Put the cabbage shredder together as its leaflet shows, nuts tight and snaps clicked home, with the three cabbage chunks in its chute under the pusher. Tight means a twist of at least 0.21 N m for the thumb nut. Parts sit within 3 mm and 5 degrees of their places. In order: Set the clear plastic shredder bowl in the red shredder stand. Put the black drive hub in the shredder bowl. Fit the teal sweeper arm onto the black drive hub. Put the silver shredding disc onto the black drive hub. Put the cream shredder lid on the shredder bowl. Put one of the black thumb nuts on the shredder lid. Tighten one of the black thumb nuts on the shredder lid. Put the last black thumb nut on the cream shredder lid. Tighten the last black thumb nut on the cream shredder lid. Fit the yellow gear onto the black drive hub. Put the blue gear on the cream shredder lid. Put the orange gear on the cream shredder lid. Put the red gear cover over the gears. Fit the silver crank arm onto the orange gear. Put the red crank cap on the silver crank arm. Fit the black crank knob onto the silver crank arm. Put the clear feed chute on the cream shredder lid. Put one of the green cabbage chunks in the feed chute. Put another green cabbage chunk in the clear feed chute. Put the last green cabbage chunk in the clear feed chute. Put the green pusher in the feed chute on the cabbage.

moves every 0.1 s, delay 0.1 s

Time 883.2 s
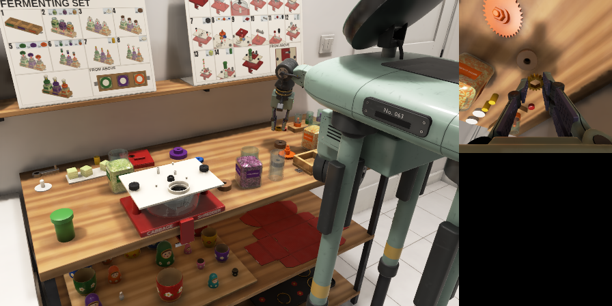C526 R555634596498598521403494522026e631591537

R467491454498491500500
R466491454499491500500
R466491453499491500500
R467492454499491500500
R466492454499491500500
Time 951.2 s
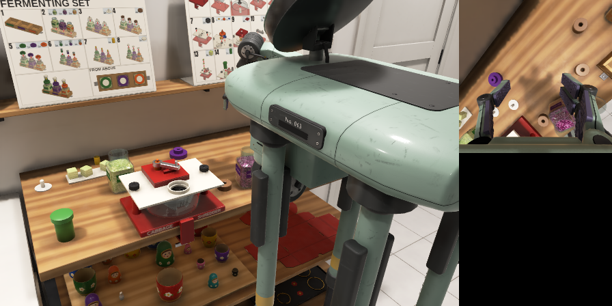C526 R517605556491594533595518475091e602582512

B500464499
B500462499
B499463499
B499466499
B500472499
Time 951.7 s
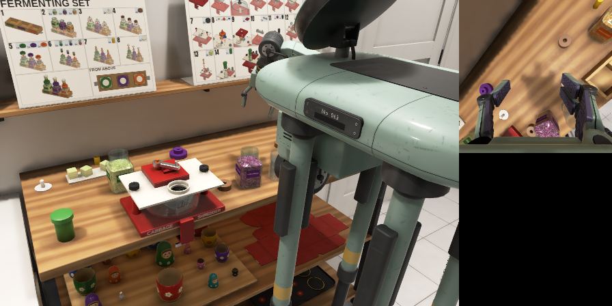C526 R534605566491594533595518474091e618582521

B500480499
B500489500
hold
hold
hold
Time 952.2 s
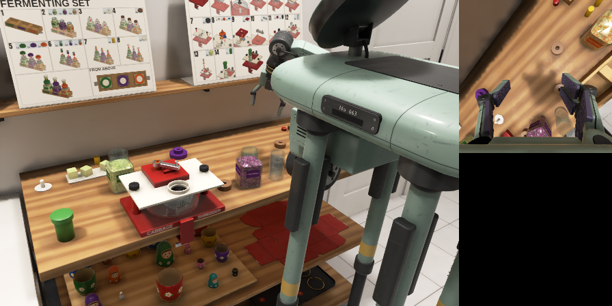C526 R540605570491594533595518474091e626582526

hold
hold
R505506509500492498460
R509512518500484496460
R512516524500481495460e507508496
R512515523501481495460e506502494
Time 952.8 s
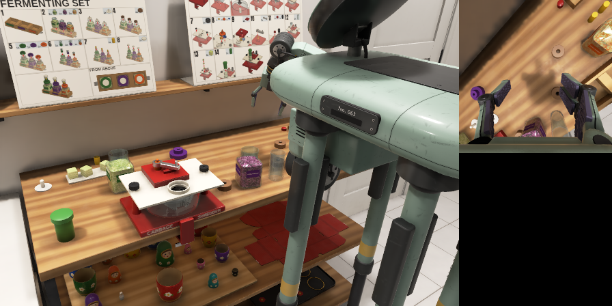C526 R543608575490594531598515488084e627586526

R513514522501481495462e505506497
R512515523501480495500e503515503
R512515523501481495500
R511515523501480495500
R511515522501480496500
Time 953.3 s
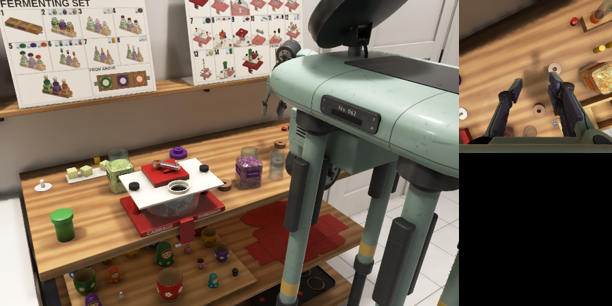C526 R549616586488595528597506522042e629592526

R511516523501481496500
R512515523502481496500
R512515523502481496500
R512515523502480496500
R511515523501481496500
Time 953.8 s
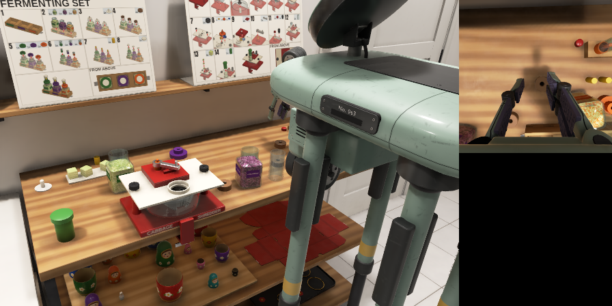C526 R556624598485596525584499555042e629599528

R511516523502480496500
R511516524502480496500
R511515523502481497500
R511515524502480497500
R511516525502480497500
